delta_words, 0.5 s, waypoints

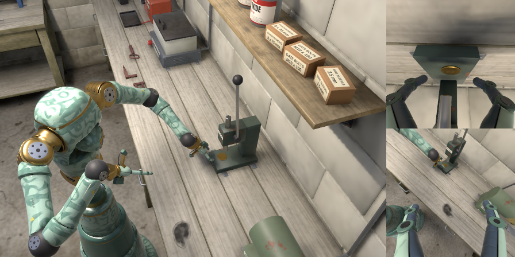R -179 911 699, 57 65 50, 81 -36 -46, 83, tips 0 -50 96, 0 49 97. L 81 1252 1058, 61 78 17, -27 0 96, 58, tips 0 34 90, 0 -34 90. Camera 1321, 0 71 70, 100 0 0

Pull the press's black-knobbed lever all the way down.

R right 0 L left 20 up 187 near 27 tipaway 7 ccw 1 tipright 25 open 1t500500500i500500500
